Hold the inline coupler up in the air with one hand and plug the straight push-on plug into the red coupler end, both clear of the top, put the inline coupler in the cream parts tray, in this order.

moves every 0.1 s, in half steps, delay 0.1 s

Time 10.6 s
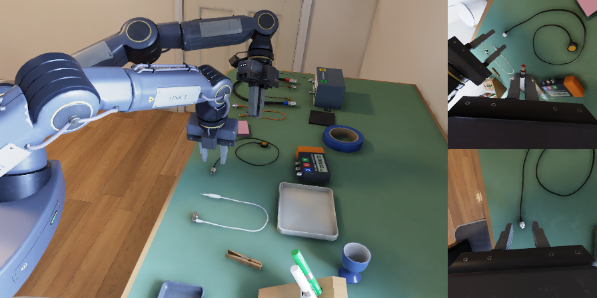C533 R500639442505597525598500480036e443563373 L525618461494579438575544549008e451579482

R496534499500498500500
R496534501
R496528499
R498516498
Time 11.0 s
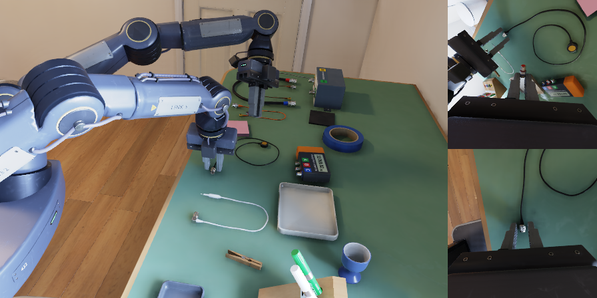C533 R499646443505597525598500481019e444566374 L525618461494579438575544549008e451579482

R498506498
hold
hold
R498500500500500500481
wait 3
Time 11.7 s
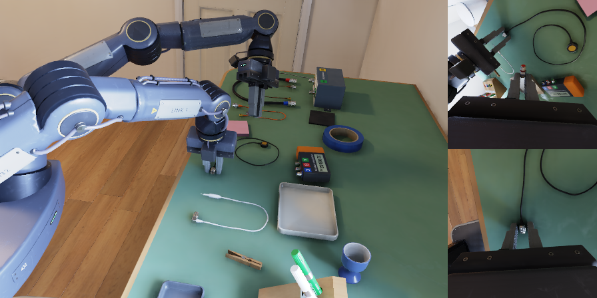C533 R500648443505597525598500481019e445566374 L525618461494579438575544549008e451579482

hold
hold
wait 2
R498492498500500498500
R498482498501498496500
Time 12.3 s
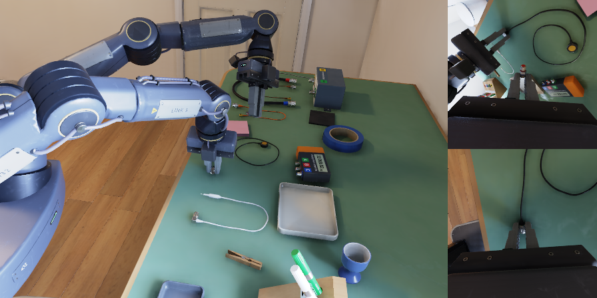C533 R500648443505597525598500481011e445566374 L525618461494579438575544549008e451579482

R500474500501492490500
R502474500502486482500
R502476500503484474500
R502478500502482470500 L497498496
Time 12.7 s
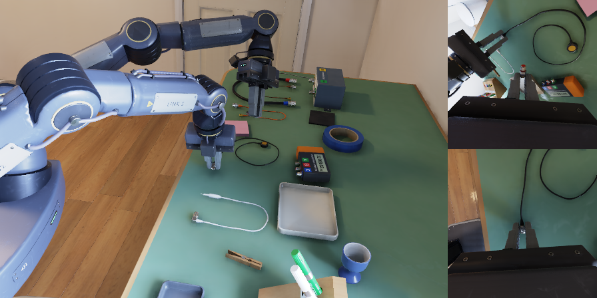C533 R500644443511596526599493486011e443562373 L525618461494579438575544549008e451579482

R504478501502480468500 L489498478
R506480501504478468500 L481498455
R504478501504478468500 L469496429
R504478501502480470500 L462496415
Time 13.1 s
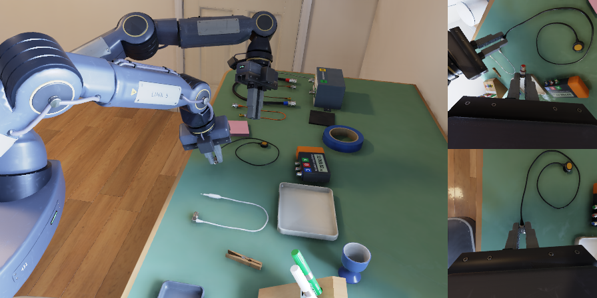C533 R501640443528591531596471500011e438555370 L523618456494579439575544549008e449575484

R504478501502480468500 L465496423e470468512
R504480502504480468500 L477498445
R503480504504480468500 L486498468
R501478504504480470500
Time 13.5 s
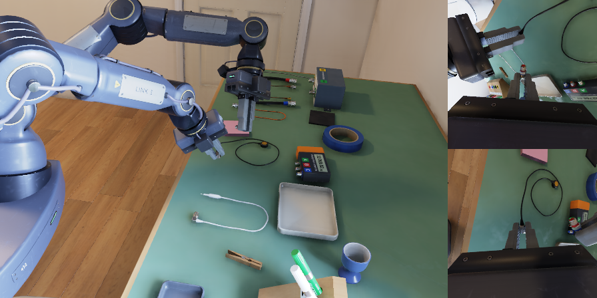C533 R503635444543582539585449513011e433549369 L517618441494579439575544549008e442567486

R501476504504480470500
R501476504502478468500
R503478506502478468500
R503478506504480470500
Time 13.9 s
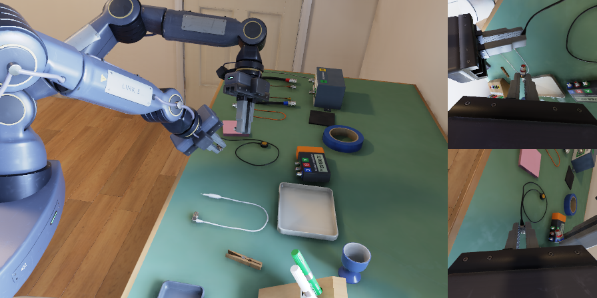C533 R503631445553570548568431524011e428545370 L516617440494578438575544549008e442567486

R501476506504480470500
R501476506504480468500e466496542
R501476506504480468500e468502548
R501478508502480468500
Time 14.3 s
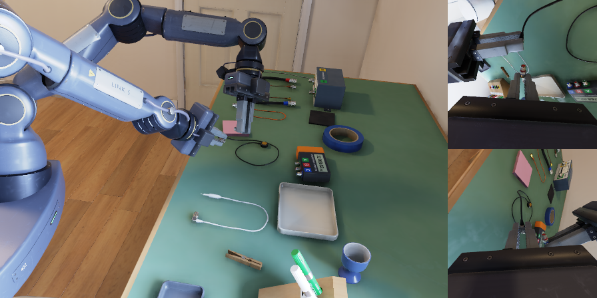C533 R504626447559555558547417531011e422543376 L516617440494579438575544549008e442567486

R501476508502480468500
R501478506504480470500
R507480507503482474500
R511488505503486480500
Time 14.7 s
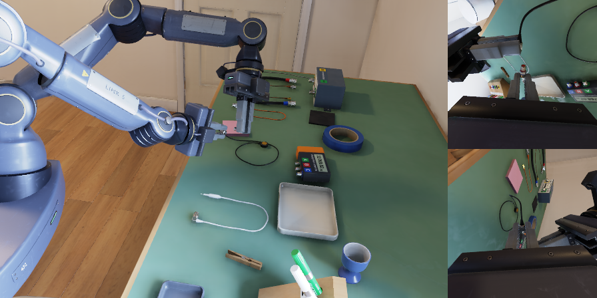C533 R505622449561540569521409535011e418545383 L516617440494579438575544549008e442567486

R516492502502492486500
R516494498
R513496494
R505498493
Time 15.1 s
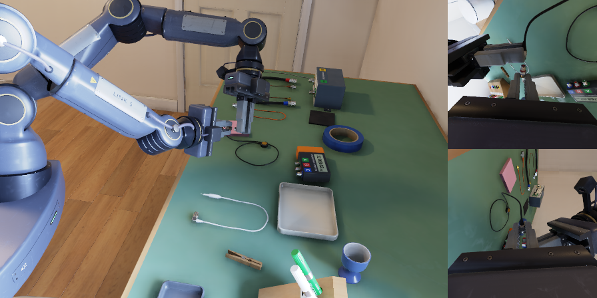C533 R508620450560533573510407534011e421547384 L516617440494579438575544549008e442567486

hold
R498498498
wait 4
R498498498
L498498500
hold
L498498498
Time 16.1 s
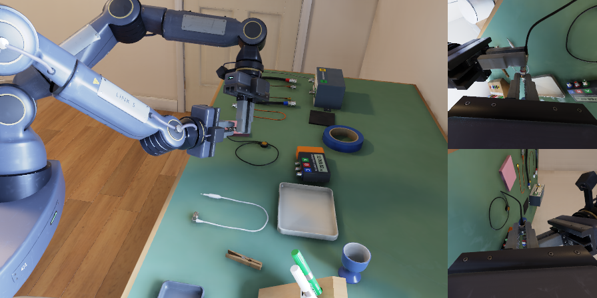C533 R509620450560533573510407535011e421547383 L516617440494579438575544549008e442567486

hold
L498498498
R498494498504498502500e506502497
R500492498505496505500
hold
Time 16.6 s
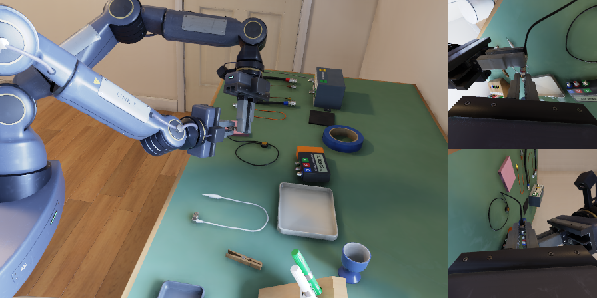C533 R510619449559533574511406533011e422547383 L517617440494579438575544549008e442567486

R501496496
R501496494
R503496490
R503496490
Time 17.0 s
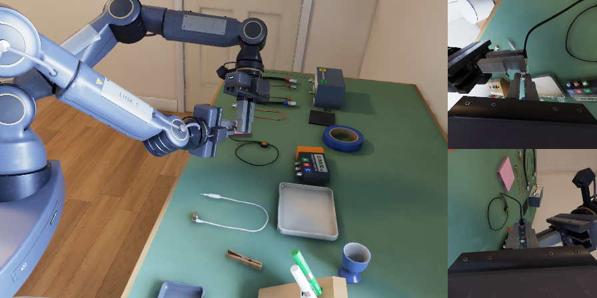C533 R510619449558533575511406533011e423547381 L517617440494579438575544549008e442567486

R505496489
R508496487
R508494483498502498500
R510494481
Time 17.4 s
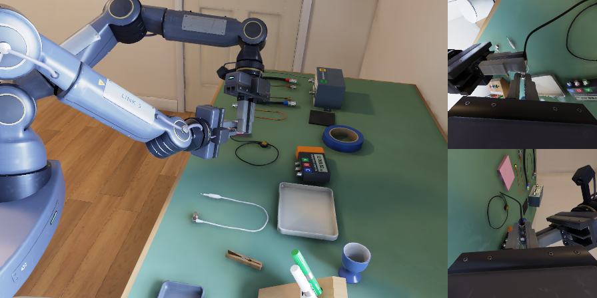C533 R511619448557533575511406533011e424547380 L517617439494578438575544549008e442567486

R513494477499504496500 L494500503502500500500
R515494478499506496500
R515494476 L493502507
hold
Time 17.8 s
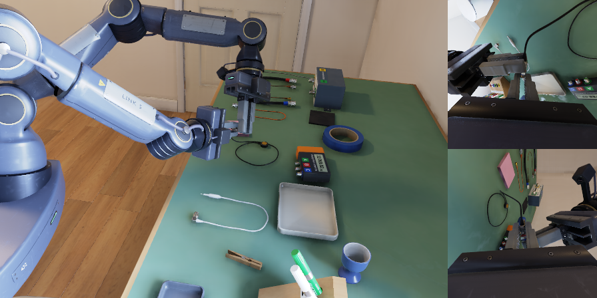C533 R512618446557533575509406534011e424547379 L517617439495578437576544549008e442567486

R510496483
R505496491500504500500
R500498498502504502500
R496498501502502502500
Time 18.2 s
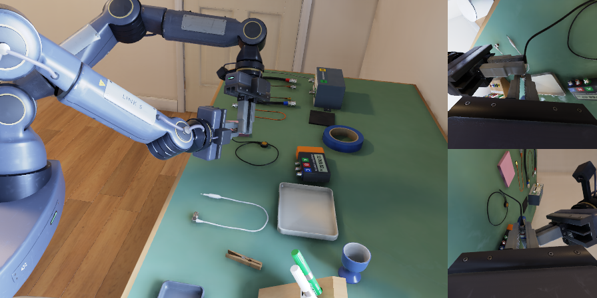C533 R512618446558533575510406534011e425547379 L517617439495578437575544549008e442567486

R493498505502502502500
R493498505
R493498505502500500500
hold
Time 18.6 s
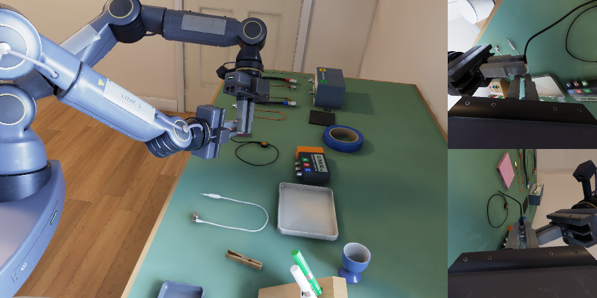C533 R512619447558533574512406533011e424547379 L516617440494579438575544549008e442567486

R494498501
Re497502508
hold
hold
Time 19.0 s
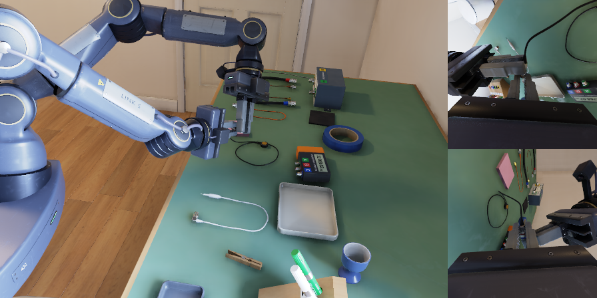C533 R512619447558533575512406532011e424547380 L516617440494579439575544549008e442567486

R496498499500498500510
R498496498
hold
R497498496
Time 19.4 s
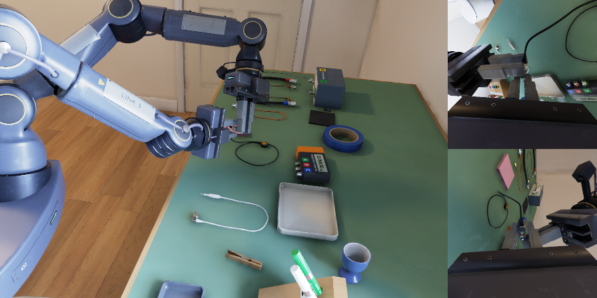C533 R512618447558533575512406532021e424547380 L517617440494579438575544549008e442567486

R489496489
R480490479 L501498496
R471480462 L512502483504496499500
R465474443 L529508465509494495500
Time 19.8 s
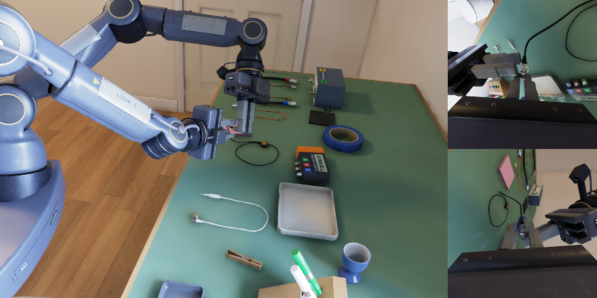C533 R509617445557533575512406532021e423545378 L517617440494579439575544549008e442567486

R463470425e472460452 L547514445513490492500
R466468419e470462448 L561518433515486490500
R466464415 L570520424518484488500
R467464413 L572520422520484486500
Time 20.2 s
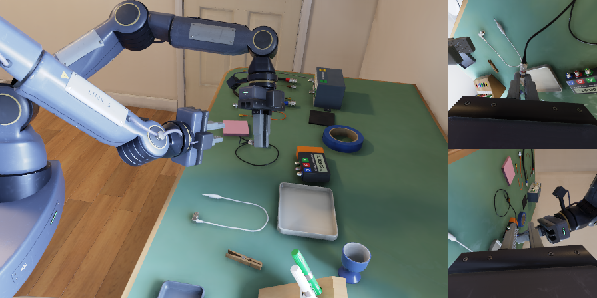C533 R502611429558533575512406532021e417537369 L528621428503584446573535559008e448568477

R467466413 L572520424520484486500
R468468417e466474435 L572522428520484488500
R476474436e470482452 L562528439520484488500
R482480453e478488463 L551536448520484486500
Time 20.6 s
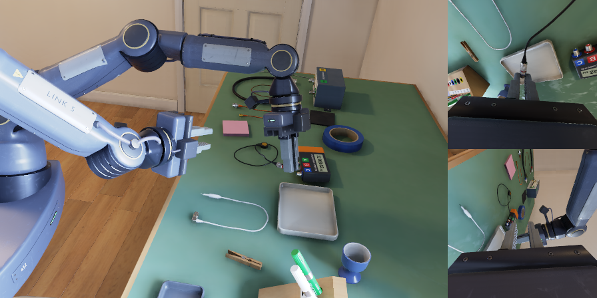C533 R496604411558533575511406532021e410530353 L544626413515590460568520571008e458574458

R491488475 L539544463518484486500
R495496491 L530550474518484488500
L522544485515488492500
L513530490511492493500
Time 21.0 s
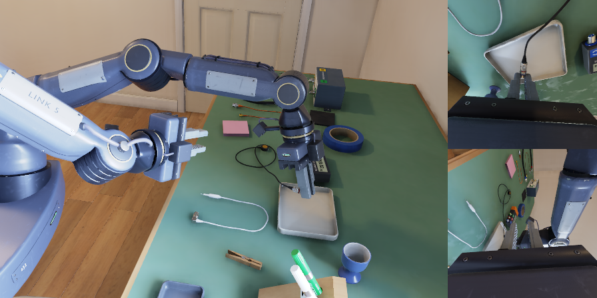C533 R494602407557533575512406532021e406528348 L552636405527593475560504580008e461580444

L505514495
L500504498502498498500
hold
R498498500
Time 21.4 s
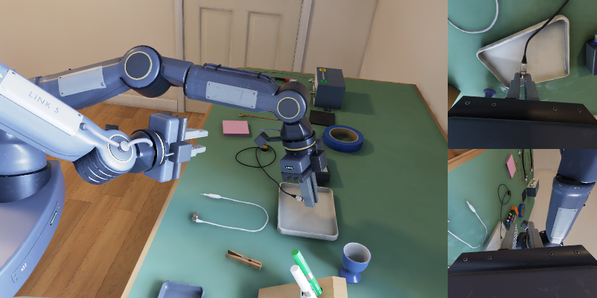C533 R494602407557533575512406532021e406528348 L554639404529593479558500581008e462582440

hold
hold
R498498502 L496498501
L496498503
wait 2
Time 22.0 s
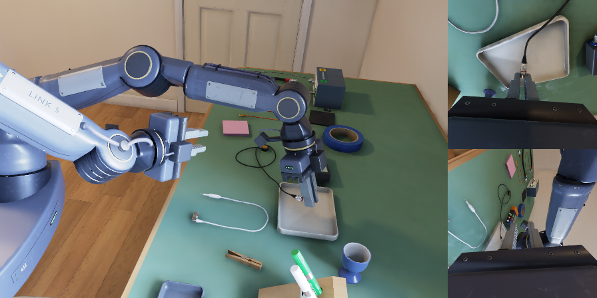C533 R494602407557533575512406532021e406528348 L554639405529593479558500581008e462581441

hold
L496508499
L496518499
L496524499
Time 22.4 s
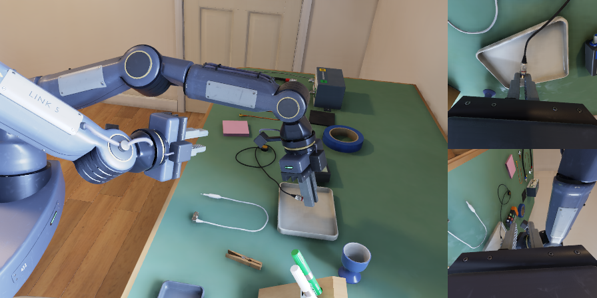C533 R494602407557533575512406532021e406528348 L554640405529593479558500581008e462582441

L496526499
L496520499
L496512499500500500516
hold
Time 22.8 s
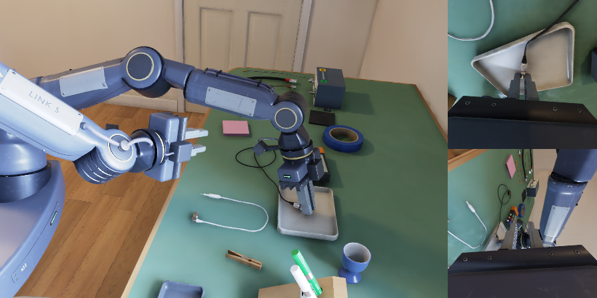C533 R494602407557533575512406532021e406528348 L554645405529593479558500581008e462583442

hold
hold
L498498500
hold
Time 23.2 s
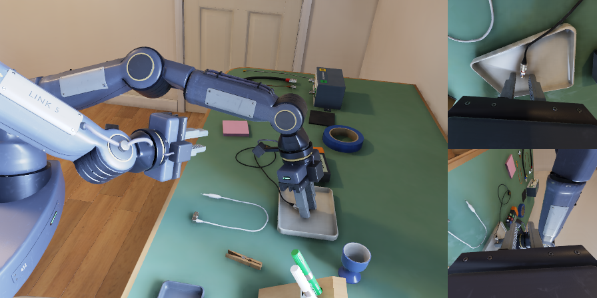C533 R494602407557533575512406532021e406528348 L553646405529593479558500581024e462583442

hold
L496486499
L494470501
L486452502
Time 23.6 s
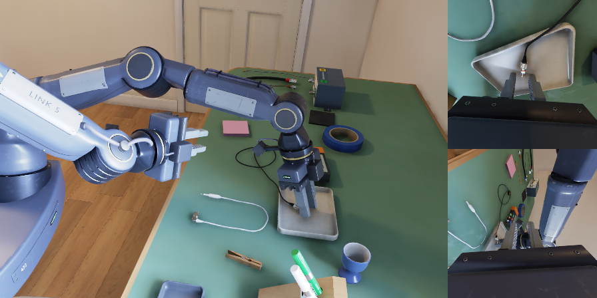C533 R494602407557533575512406532021e406528348 L553644405529593479558500581024e462583442

L475440505
L463432509
L454432510
L459444509
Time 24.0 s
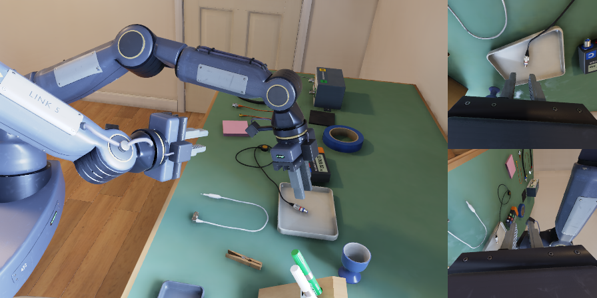C533 R494602407557533575512406532021e406528348 L548632406530593479558500581024e458572446

L469462504
L482480502
L492492501
hold
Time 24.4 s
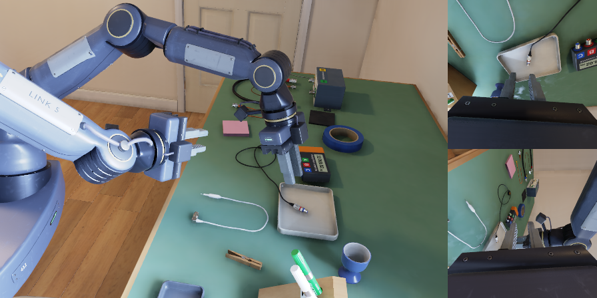C533 R494602407557533575512406532021e406528348 L542625407529593479558500581024e453563450

L498498500
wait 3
L498498498
hold
hold
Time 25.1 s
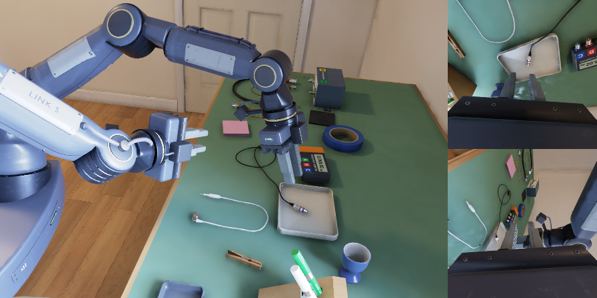C533 R494602407557533575512406532021e406528348 L543625407529593479558500581024e453563450

hold
hold
hold
hold
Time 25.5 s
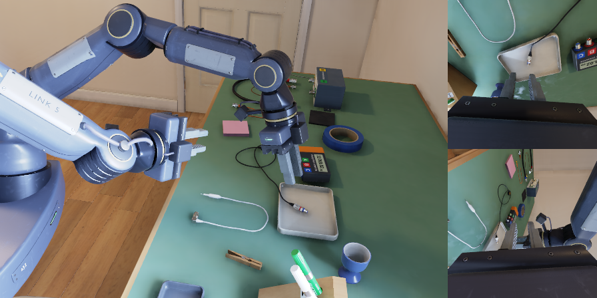C533 R494602407557533575512406532021e406528348 L543625407529593479558500581024e453563450

hold
hold
hold
hold
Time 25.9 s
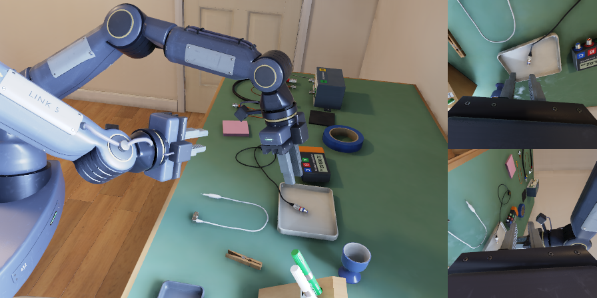C533 R494602407557533575512406532021e406528348 L543625407529593479558500581024e453563450

done
